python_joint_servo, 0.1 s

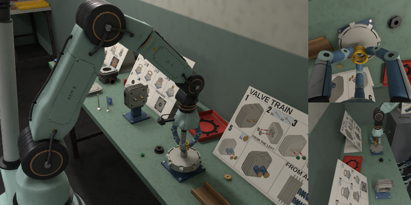R joints 5 16 110 2 45 -49, 430 -35 108, 0 1 -100, 73 68 1, 30, tips 0 -23 146, 20 12 146, -20 11 146. Torso joints 251. Base. Camera -111 -691 769, 46 73 -50, 85 -53 1
arm.servo_j([0.083, 0.277, 1.924, 0.027, 0.783, -0.855])
arm.gripper.move(0.030)
arm.move_thumb(0.000, -0.023, 0.146)
arm.move_index(0.020, 0.012, 0.146)
arm.move_middle(-0.020, 0.011, 0.146)
torso.move(0.251)
base.move(0.000, 0.000, 0.000)

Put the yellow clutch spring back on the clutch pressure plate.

arm.servo_j([0.078, 0.307, 1.939, 0.014, 0.735, -0.858])
arm.gripper.move(0.015)
arm.move_thumb(0.000, -0.010, 0.140)
arm.move_index(0.003, 0.002, 0.137)
arm.move_middle(-0.002, 0.001, 0.137)
